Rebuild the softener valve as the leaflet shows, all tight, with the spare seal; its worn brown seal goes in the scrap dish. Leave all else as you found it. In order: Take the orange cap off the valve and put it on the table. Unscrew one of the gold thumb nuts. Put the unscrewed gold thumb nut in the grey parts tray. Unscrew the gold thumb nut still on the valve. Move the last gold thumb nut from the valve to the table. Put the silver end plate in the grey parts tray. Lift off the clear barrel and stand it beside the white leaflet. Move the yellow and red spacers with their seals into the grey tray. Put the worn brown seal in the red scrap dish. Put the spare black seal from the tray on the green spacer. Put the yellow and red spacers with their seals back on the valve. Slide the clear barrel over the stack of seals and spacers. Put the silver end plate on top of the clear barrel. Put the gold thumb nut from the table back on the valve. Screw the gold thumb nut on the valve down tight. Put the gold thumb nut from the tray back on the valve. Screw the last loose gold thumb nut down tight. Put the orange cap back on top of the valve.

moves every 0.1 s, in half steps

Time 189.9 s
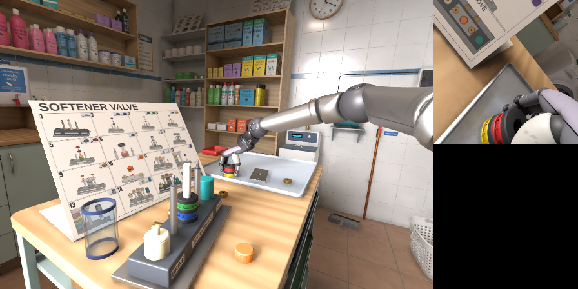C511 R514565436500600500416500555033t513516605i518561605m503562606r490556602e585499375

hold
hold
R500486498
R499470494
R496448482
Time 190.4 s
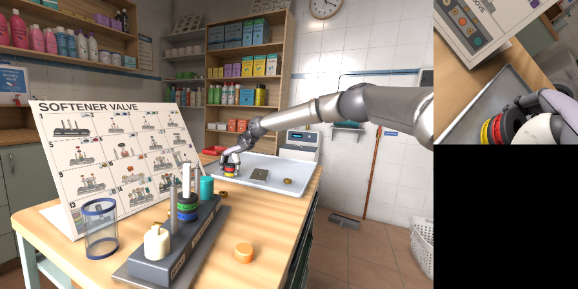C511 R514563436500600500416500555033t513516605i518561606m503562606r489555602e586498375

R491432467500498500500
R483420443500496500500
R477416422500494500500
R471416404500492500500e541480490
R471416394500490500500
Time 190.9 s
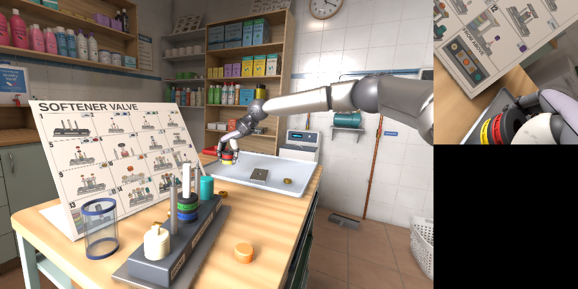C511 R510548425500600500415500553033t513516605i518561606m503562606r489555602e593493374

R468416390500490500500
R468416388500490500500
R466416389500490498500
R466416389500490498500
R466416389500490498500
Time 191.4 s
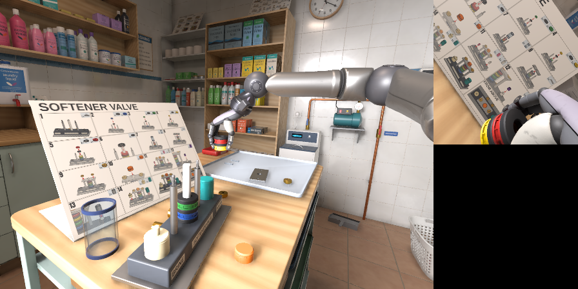C511 R503531402500600501411500546033t513516605i518561606m503562606r489555602e596488372

R468418388498490500500
R468428388498490500500
R468442388498490500500e481464490
R466462389500490500500e475466490
R466480389500490500500e471468491
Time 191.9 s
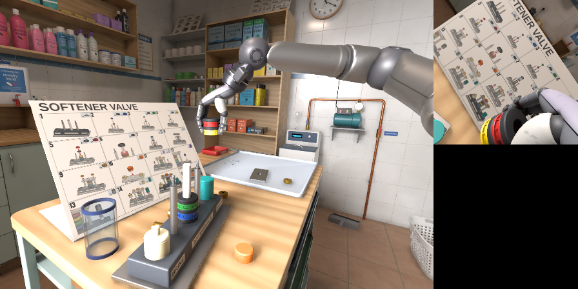C511 R497517380500600500408500540033t513516605i518561606m503562606r489555602e593480369

R466492389500490500500e469464489
R468498388500490500500e465464487
R468500388500490500500e460462483
R468506392500492500500e456464484
R471522404498492500500
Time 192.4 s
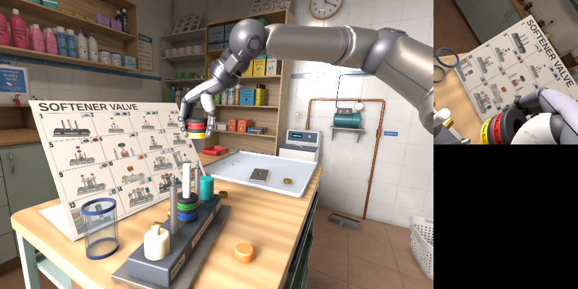C511 R490517357500600501406500534033t513516605i518561606m503562606r489555602e585472366

R475538420498494500500
R483544445
R491540465500496500500
R497526484
hold
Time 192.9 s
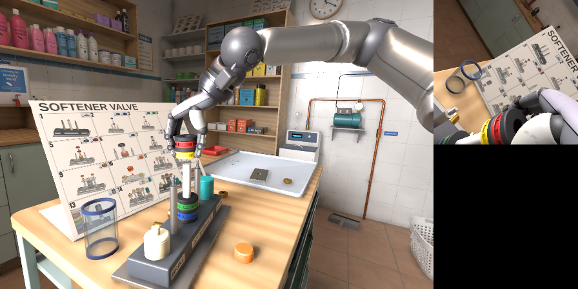C511 R486524346500600500405500531033t513516605i518561606m503562606r489555602e579469365

R500504496
hold
hold
hold
R500504498
R502510498
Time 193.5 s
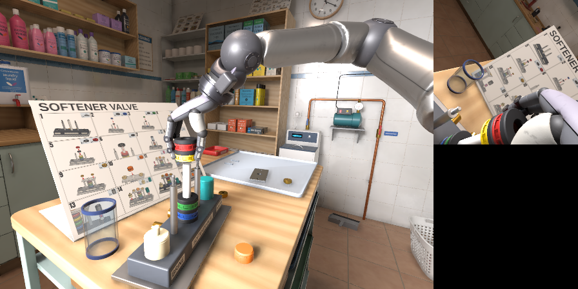C511 R486525346500600500405500531033t513516605i518561606m503562606r489555602e579469365

R502518498
R500520498
R500524496
R500528496
R500542498
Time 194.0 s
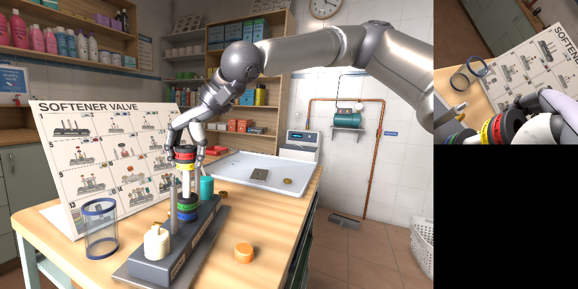C511 R487530346500600500405500531033t513516605i518561606m503562606r489555602e578470366

R500554498
R500562498
R500560498e485522511
R500550498t499512497i500492498
R500536498t499509499i500494499m500496499
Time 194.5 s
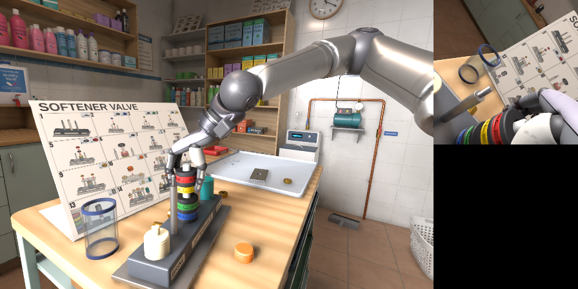C511 R487541346500600500405500531033t513516605i518560606m503561606r489555602e575473367

R500520498t500503500i500498500m500499500
Rt501500500i500501500m500501500r500501500
Rt501499500i500503500m500503500r500503500
Rt500497500i500504500m500504500r500504500
Rt500496500i500505500m500505500r500505500
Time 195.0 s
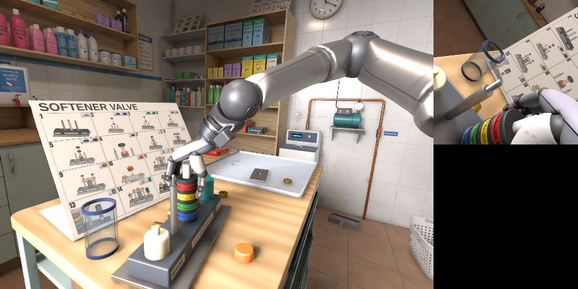C511 R487544346500600500405500531038t513513605i518563606m503564606r489558602e574474368

Rt500491500i500511500m500509500r500513500
Rt500493500i500509500r500514500
Rt500496500
hold
hold
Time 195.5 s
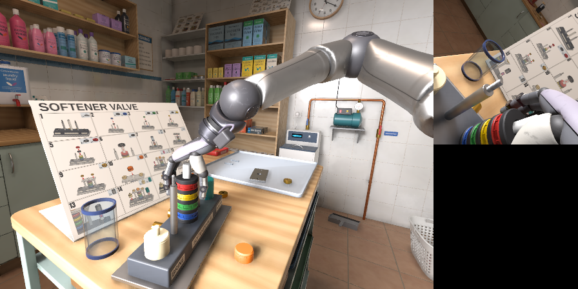C511 R487544346500600500405500531055t513506605i518573606m503573606r489573602e574474368

Ri500500499
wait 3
R500486498
R500468498t500496500i500504501m500505500r500505500
R494440497t500494500i500506501m500506500r500507500
R483420493
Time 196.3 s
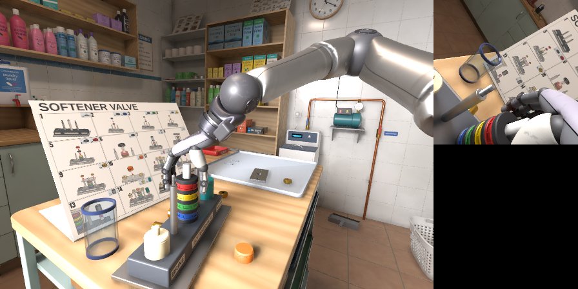C511 R486540346500600500405500531061t513503605i518577606m503576606r489577602e575473367

R461404485500502500500
R438402477
R409418468500502500500e424464460
R386446462e400476455
R374494457500502500500e379496450
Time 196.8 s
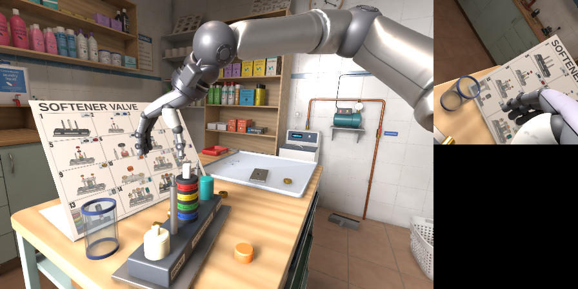C511 R473523342500600500405500532066t513500605i518579606m503579606r489580602e565465360

R374538457e373514449
R390574461500502502500e384530456
R411588470500502502500e403540464
R442580481
R469562489
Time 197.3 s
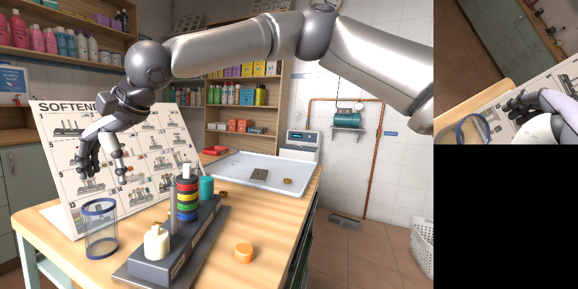C511 R451535335501600500406501533067t513500605i518579606m503579606r489580602e542470351

R488538495
hold
hold
hold
hold
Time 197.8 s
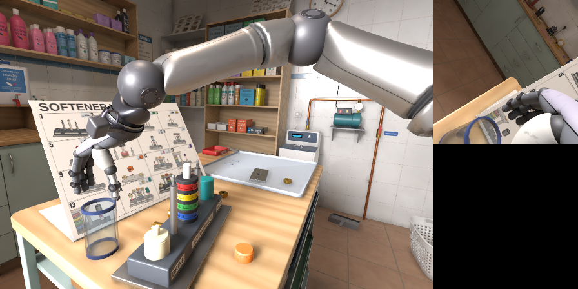C511 R450540335500600500406500533067t513500605i518579606m503579606r489580602e540472350

hold
hold
hold
R502498500
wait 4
R500510496
R502524496
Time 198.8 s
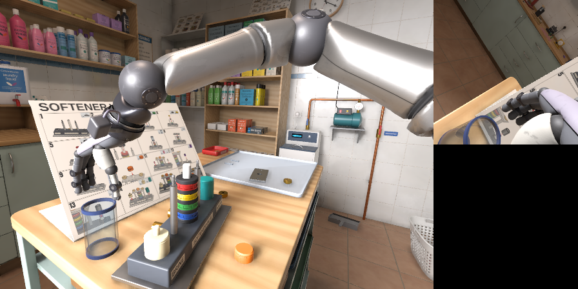C511 R450540335500600500406500533067t513500605i518579606m503579606r489580602e540472351

R502542496
R502550498
R500546498
R500534498
R500520496
